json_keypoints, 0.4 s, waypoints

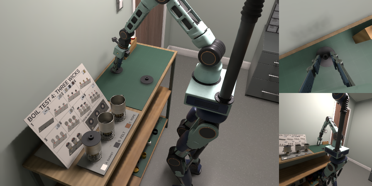R 601 -88 42, 30 -4 -95, -15 -99 0, 40. Base. Camera -32 1083 1004, 28 -69 -67, -93 -38 0
{"arm": {"points": [564.3, -83.3, 155.7, 605.5, -58.6, 41.7, 596.2, -118.3, 41.4]}, "base": [0.0, 0.0, 0.000]}

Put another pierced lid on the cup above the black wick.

{"arm": {"points": [564.2, -83.3, 156.1, 603.7, -71.0, 42.0, 598.2, -106.1, 41.9]}, "base": [0.0, 0.1, 0.000]}
